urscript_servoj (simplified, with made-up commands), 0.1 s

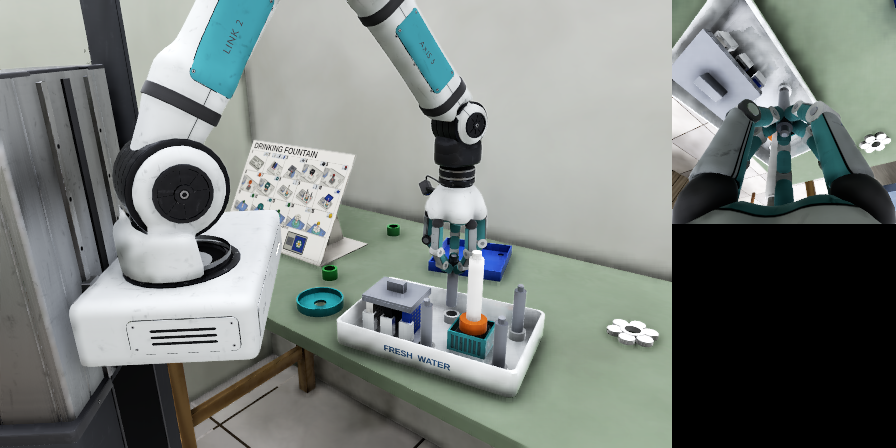R joints -29 24 117 0 40 63, 467 231 125, 0 0 -100, 83 -55 0, 13, tips 0 -13 145, 13 -4 145, 9 12 145, -9 12 145, -13 -4 145. Torso joints 689. Base. Camera 256 -591 506, 0 94 -34, 100 -2 -4
servoj([-0.5120, 0.4124, 2.0361, 0.0066, 0.6914, 1.0924])
rq_move(235)
set_thumb([0.000, -0.013, 0.145])
set_index([0.013, -0.004, 0.145])
set_middle([0.009, 0.012, 0.145])
set_ring([-0.009, 0.012, 0.145])
set_little([-0.013, -0.004, 0.145])
set_torso([0.689])
set_base([0.000, 0.000, 0.0000])

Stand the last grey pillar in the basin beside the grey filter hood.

servoj([-0.5254, 0.4340, 2.0433, -0.0306, 0.6538, 1.1349])
rq_move(227)
set_thumb([0.000, 0.010, 0.128])
set_index([-0.020, 0.006, 0.117])
set_middle([-0.011, -0.017, 0.117])
set_ring([0.013, -0.016, 0.116])
set_little([0.019, 0.007, 0.117])
